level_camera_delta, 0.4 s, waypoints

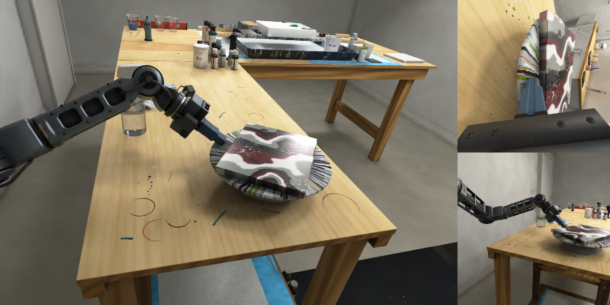R 13 372 649, 82 57 -5, 57 -82 -2, 0. Camera 1315, 5 53 84, 100 -9 0

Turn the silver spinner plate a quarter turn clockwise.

R524503542500511502501
